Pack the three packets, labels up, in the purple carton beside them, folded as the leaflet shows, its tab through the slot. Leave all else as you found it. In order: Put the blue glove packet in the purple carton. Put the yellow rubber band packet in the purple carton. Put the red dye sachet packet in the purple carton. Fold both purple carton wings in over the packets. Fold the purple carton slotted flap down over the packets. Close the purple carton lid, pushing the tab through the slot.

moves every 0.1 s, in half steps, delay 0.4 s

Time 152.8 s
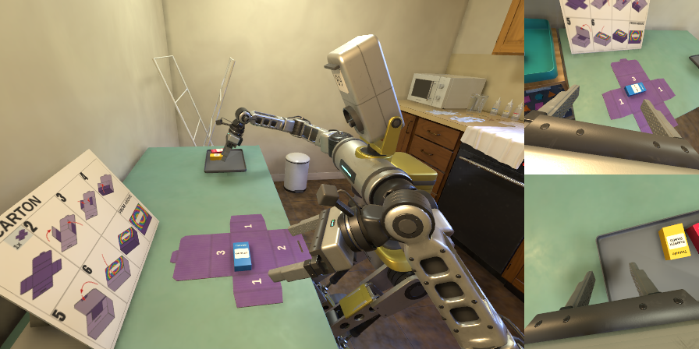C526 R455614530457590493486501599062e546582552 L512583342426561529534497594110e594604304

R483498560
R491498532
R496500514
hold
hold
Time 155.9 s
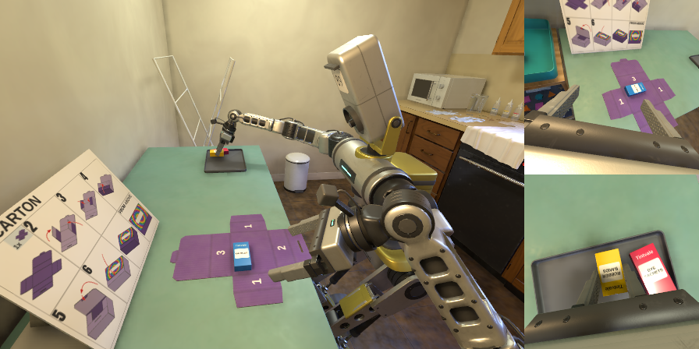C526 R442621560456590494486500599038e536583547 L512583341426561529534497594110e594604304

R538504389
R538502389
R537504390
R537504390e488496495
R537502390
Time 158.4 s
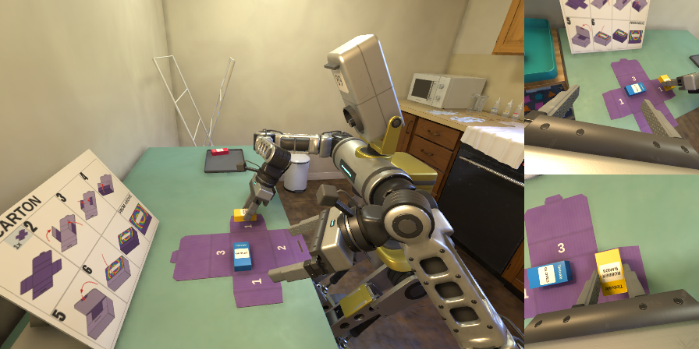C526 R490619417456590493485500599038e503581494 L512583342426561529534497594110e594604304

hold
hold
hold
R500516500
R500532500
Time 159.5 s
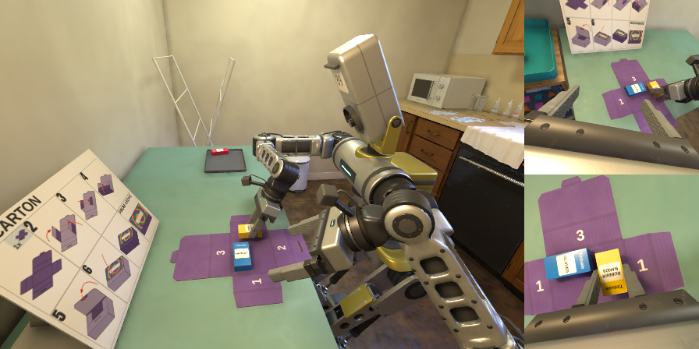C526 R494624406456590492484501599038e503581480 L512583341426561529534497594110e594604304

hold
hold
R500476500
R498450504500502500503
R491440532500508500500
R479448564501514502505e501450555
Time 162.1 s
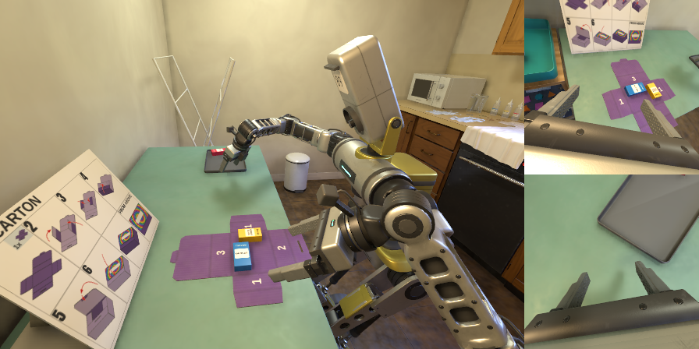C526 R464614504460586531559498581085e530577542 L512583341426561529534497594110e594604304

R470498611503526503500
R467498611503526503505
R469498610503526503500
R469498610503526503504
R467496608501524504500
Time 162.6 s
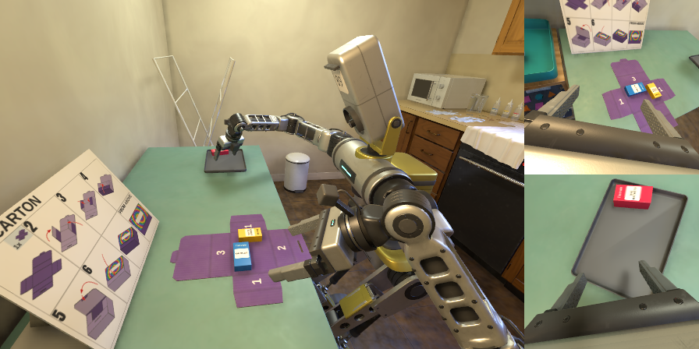C526 R456614534468586540576498565093e536577547 L512583341426561529534497594110e594604304

R469496604501524504500
R475498583501520502500
R481500560501514502500
R488498532
R495498512501502502503
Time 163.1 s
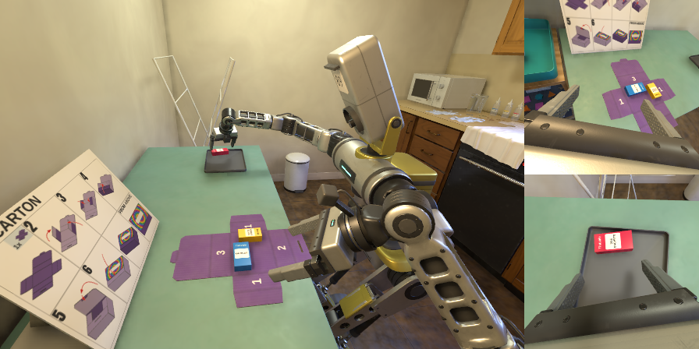C526 R448613564476584548589500545102e533577545 L512583342426561529534497594110e594604304

hold
hold
R499500498
hold
hold
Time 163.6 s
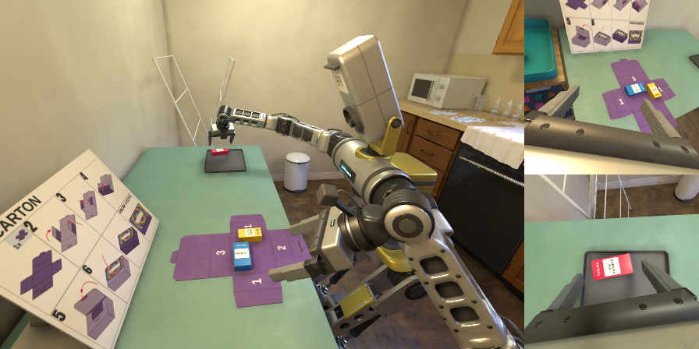C526 R445613575480584550593500537105e527577540 L512583342426561529534497594110e594604304

hold
R498516504500502500496
R498534510500502500494
R498548510500502500500
R498550507
R498546504
R500536503
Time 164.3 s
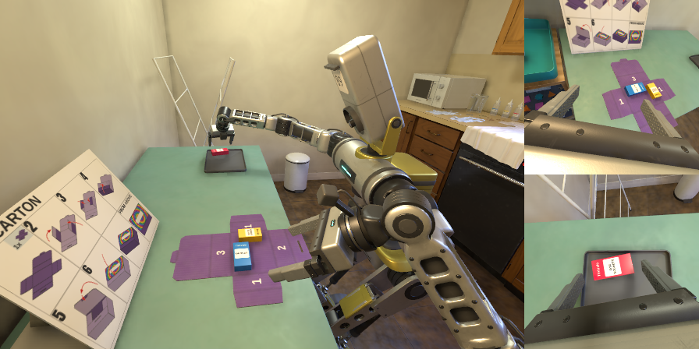C526 R445615575480584551593500536099e527577540 L512583341426561529534497594110e594604304

R500520500
hold
hold
R500500500500500500486
hold
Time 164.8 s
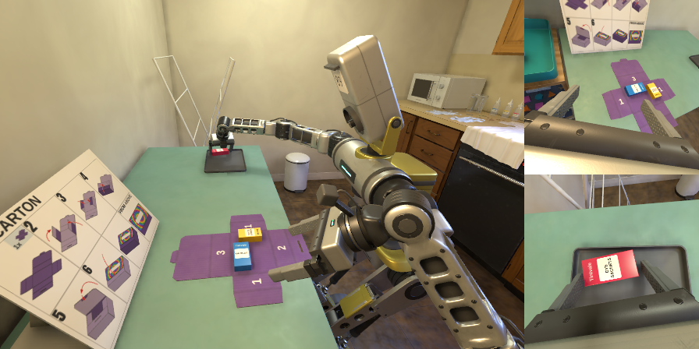C526 R444627577480584551593500536099e527581540 L512583342426561529534497594110e594604304

hold
hold
R500500500500500500495
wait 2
R500476500
R502452493
R511446464500492500500
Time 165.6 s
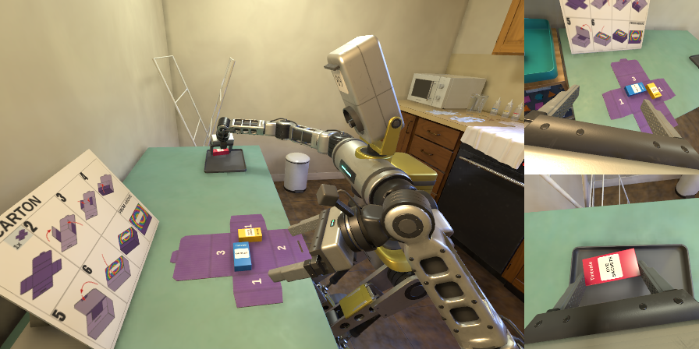C526 R444627577480584551593500536088e527582540 L512583341426561529534497594110e594604304

R523458429500486500500
R532478406500480500500e543490534
R534494396500478500500e538492528
R535502392499478498500
R536504389499478498500
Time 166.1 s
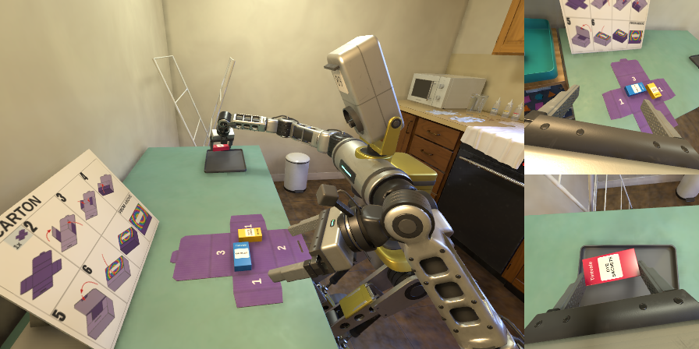C526 R446618572478584550592500539088e528579541 L512583341426561529534497594110e594604304

R536504389499478498500
R536504389499478498500
R536502389499476498500
R534502387499476498500
R534504387499478498500
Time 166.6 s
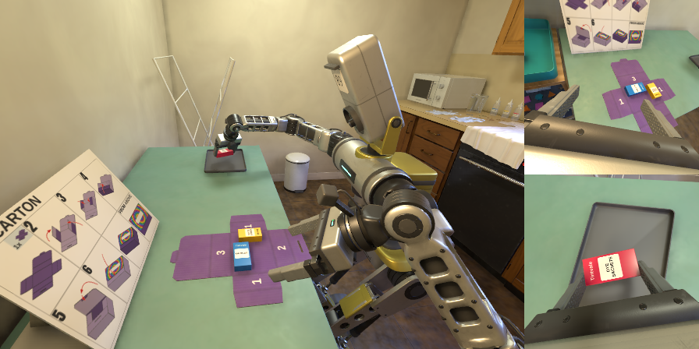C526 R455617544469583545582500557088e537578548 L512583341426561529534497594110e594604304

R536504389500478500500e474494483 Le502500499
R536502389500476500500
R536502389499476498500
R536502389499478498500
R536502389500478500500
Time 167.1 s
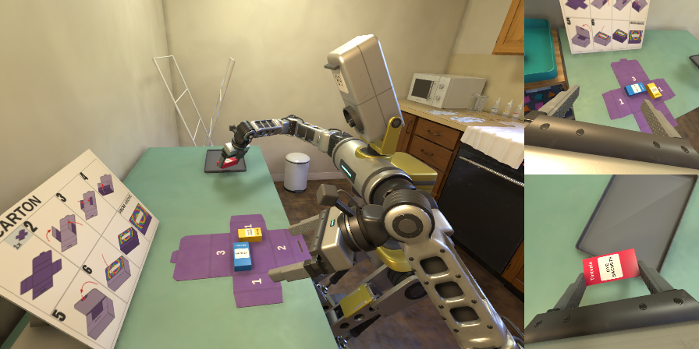C526 R464617515460584538569500572088e536579547 L512583342426561529534497594110e594604304

R537502390500478500500e449492449
R535502392499478498500
R535500392499478498500
R536502389500476500500e451478432
R536502389500476500500e455456422
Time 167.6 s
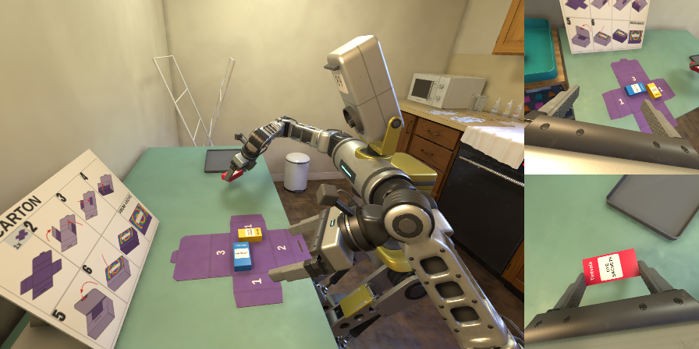C526 R473617485453584529552500585088e525578539 L512583342426561529534497594110e594604304

R537502390500478500500e460454415
R535502392499478498500
R536500389499476498500e471474406
R536500389500476500500e476472404
R537500390500478500500e484476400
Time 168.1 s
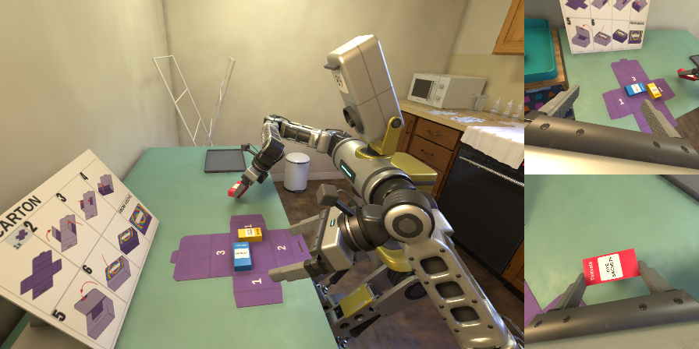C526 R483618456448584518534500594088e512572521 L512583342426561529534497594110e595604304

R537502390500478500500
R537502390498478501500
R537502390498476501500
R537500390499476498500
R537500390499476498500
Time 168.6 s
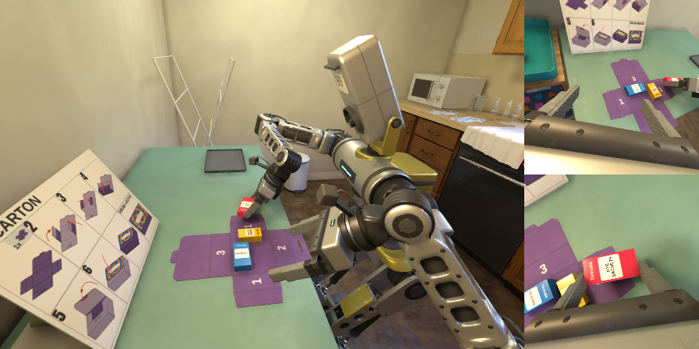C526 R493618427446584508514499599088e505565495 L512583341426561529534497594110e595604304

R536500396498478501500
R530502415498482501500
R521500439498486501500
R511500467
R504500486
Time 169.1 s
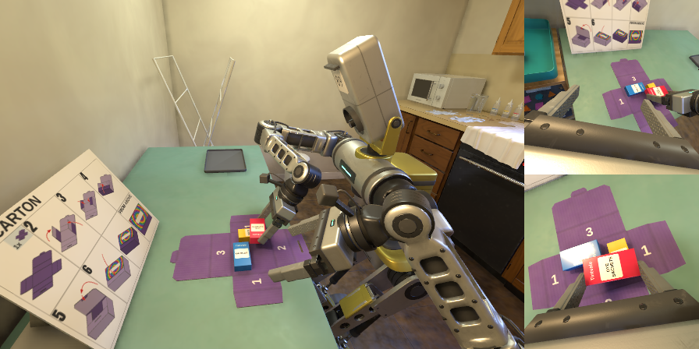C526 R502619398446584496492499600088e506566469 L512583341426561529534497594110e595604304

R500500497
hold
hold
R500516500
R500532500
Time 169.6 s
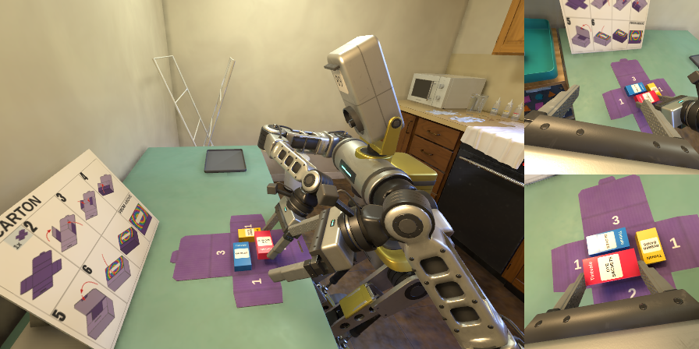C526 R506619386446584491485500599088e509566458 L512583342426561529534497594110e595604304

R500540500
R500536500500500500510
R500524500500500500507
hold
hold
hold
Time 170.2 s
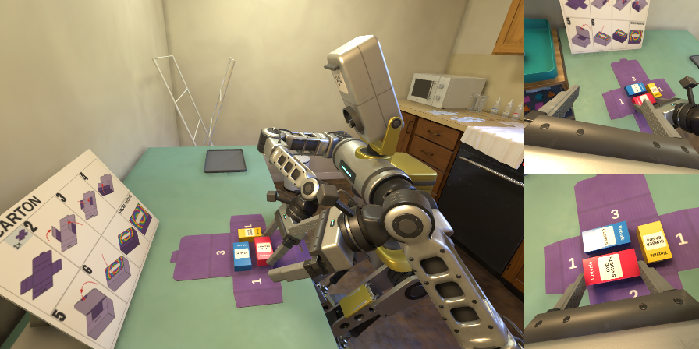C526 R506625387446584492485500599088e509569457 L512583341426561529534497594110e595604304

hold
R500496500 L500496500
R500484500e501480502 L500484500e498486501
R500468500e500464500 L500468500e498470501
R500456500e498454501 L500456500e500456500
R500448500e500452503 L500448500e499446496
R500450500e500454503 L500450500e497450497
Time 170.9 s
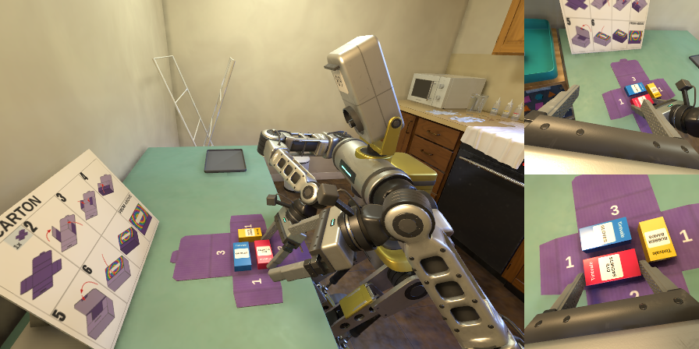C526 R506627386446584492485500599095e509570457 L512582341426561529534497594110e594604304

R500454500e500456503 L500454500e499454498
R500460500e498460501 L500460500e500460500
R500460500e498460501 L500460500e500460500
R500462500e498460501 L500460500e500462500
R500468500e500462500 L500466500e503466503
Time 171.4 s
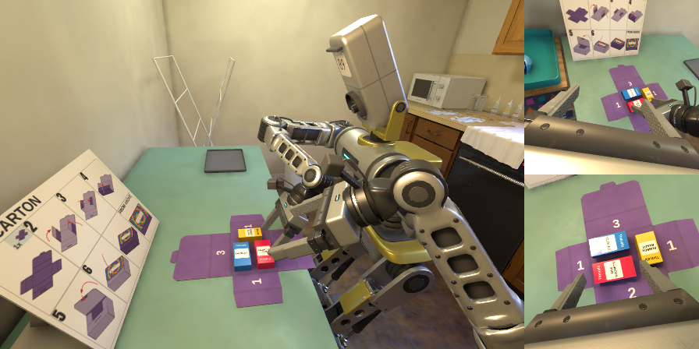C526 R506614386446584491485500599095e509559457 L512570341426561529534497594110e594592303

R500482500e500474500 L500482500e504480505
hold
hold
hold
hold
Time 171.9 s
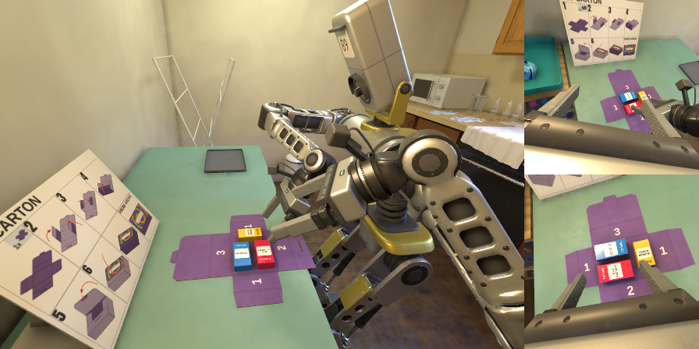C526 R506604387446584491485500599095e509548457 L512560341426561529534497594110e594582304

R500498500
B499500504
B497500515
B493500530
B490500545
R503498497500498500500 L504498499 B487499557
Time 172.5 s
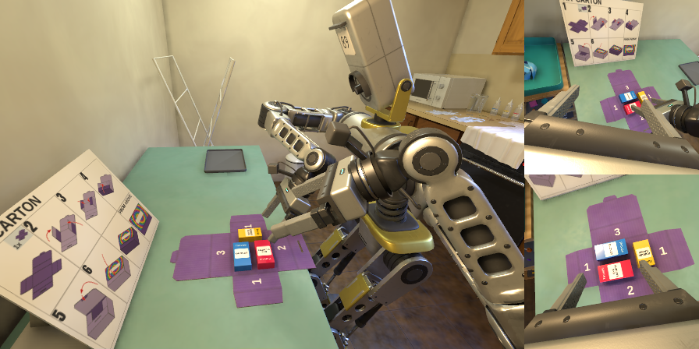C526 R506604386446584492485500599095e509547457 L512560341426561529534497594110e594581304

B485499566
B484499571
L502500499 B484499574
B484499573
B484499569
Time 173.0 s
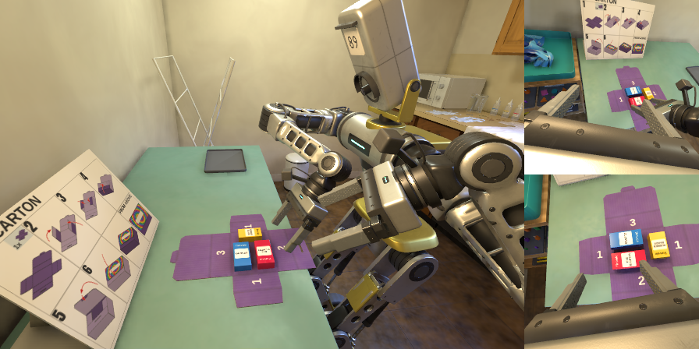C526 R516604376447584485472500596095e510547447 L528560332423561520523497597110e614581305

B486499561
B489499550
B492500537
L496500501 B495500523
R498500501
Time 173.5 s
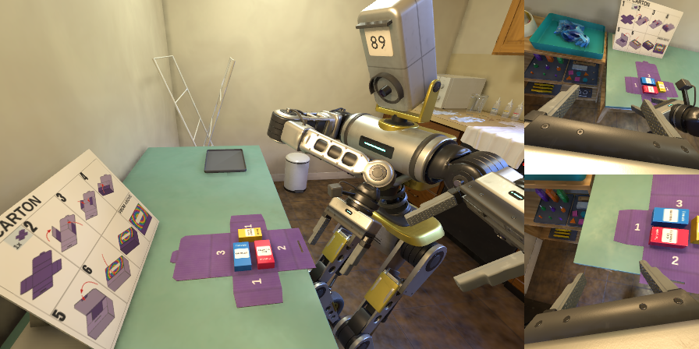C526 R542604359453584471448500585095e517547426 L564560320420561499496497600110e655582317

hold
R496502501
hold
L500500500
hold
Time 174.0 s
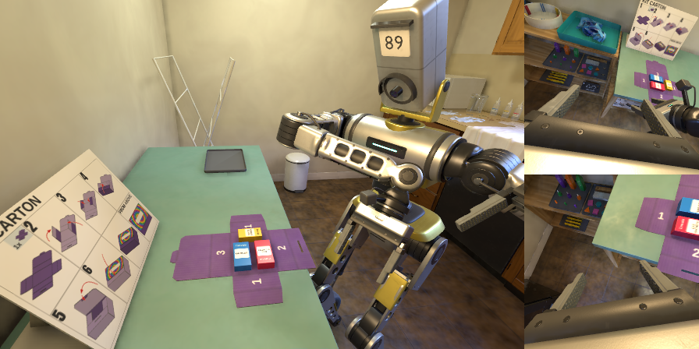C526 R555604354457584466438500578095e522547417 L582560318421561489484497599110e672581326

hold
R481502512502502499495 L495520488500500500497
R459502526500506497485 L487544477500500497490
R432504541502510496500 L478568463
R416504550502514496490 L475584453500500497493
R408504556503514495500 L472594450500500497500
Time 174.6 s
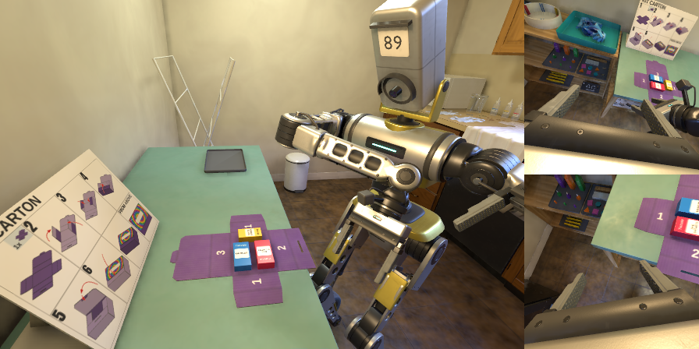C526 R554604355457584466438500578095e522547417 L581560318421561490484497599110e671581325

R407506558503514495490 L468594451499500496489
R410506561503516495500 L457592463499500496500
R411508562503516497490 L446590478500500494487
R419508566503514497500 L438578499500498494500
R428510566503512495491e469500583 L432566517498498494487
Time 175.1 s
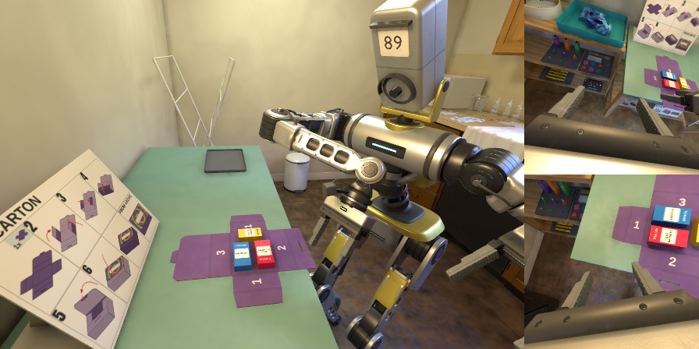C526 R537605365457586471445501584070e509547431 L576578308423563490485496599093e672588330

R435512568503512495500e475500583 L430554532498500494500e453494467
R436512572502514496500e480504584 L425544542500500494500e428534475
R438514578502514496490e486508590 L419536553500500494487e410560486
R441516587502514496500e491510596 L418532561500500494500
R446520593503514495491e498510600 L418528567500500494488
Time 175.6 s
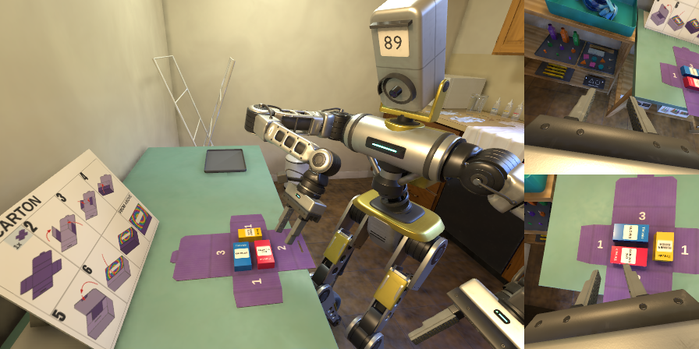C526 R514607382458588478456501590041e497549453 L561600304426567490484498599056e669584325

R450522595503514495500 L416524568499500493500
R451522596505514496491 L416522571499500493487
R455522598503512497500 L417520573500500494500
R458522598502512496494 L419522571500500494490
R458522598502514496500 L420522570499500493500
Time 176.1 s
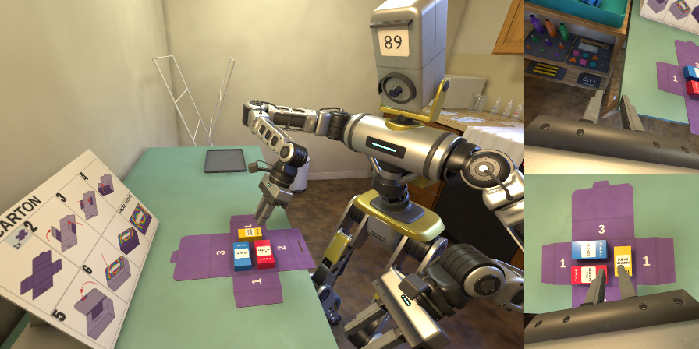C526 R498611404460590485468502595022e494550478 L540611319430571490484498599031e646597322

R462520587502512496495e536506577 L429520562500500494494
R470516566503508497500 L444516549502500496500
R482508540502506499500 L465510530500500497500
R492504518 L485504513
R497502505
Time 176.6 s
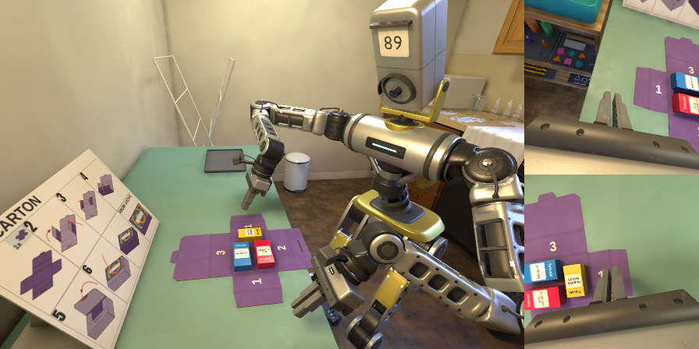C526 R486617430462592491480501598004e500555505 L518617337435575490484500599006e617606328

L500500500
R500500500
hold
hold
R500518497 L498518501
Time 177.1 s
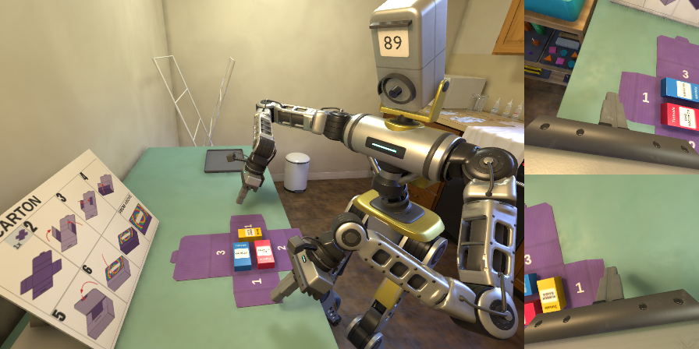C526 R482620440463593494484500599000e505556514 L510619345437577490484500599000e608607333

R502536496 L500536503
R502542496 L498544504
R502536496 L500538506
R502528496 L500526506
R500518494 L500516506
R501506492 L499508508
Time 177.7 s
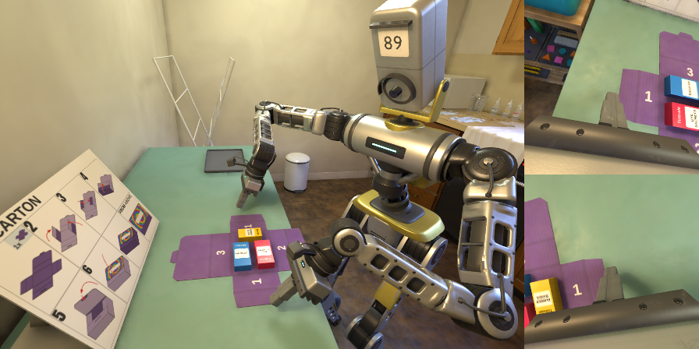C526 R482625439463593494484500599000e504557513 L510624345437577490484500599000e609608334

R501502489 L498502510
R501500489 L498500510
R499494493 L498494507
R500486494 L498486504
R500480494 L498480504
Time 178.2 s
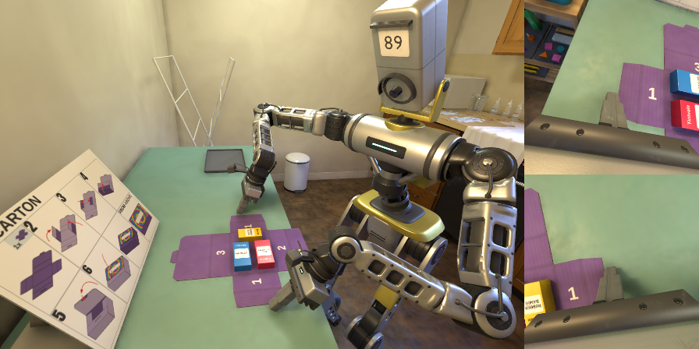C526 R483629438463593494484500599000e503559511 L509629347436576489484501599000e610611335

R502472493 L498472507
R502468490 L498466510
R502466487 L498466513
R504470486 L498472515
R504480480e493486483 L496480522
